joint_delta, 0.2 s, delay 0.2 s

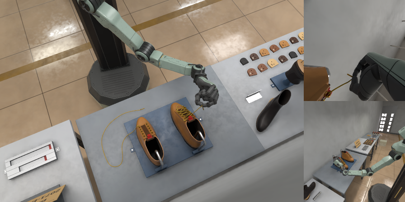R joints -47 45 59 -118 -56 29, 754 404 252, 69 -70 18, 49 64 59, 0, tips 22 48 129, 25 64 131, 8 53 82, -14 50 73. Torso joints 460. Camera 1082 100 1236, -38 8 -92, 23 97 -2

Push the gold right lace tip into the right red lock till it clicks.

R508486516494430517501t500504498i500497498m500500500r500500500
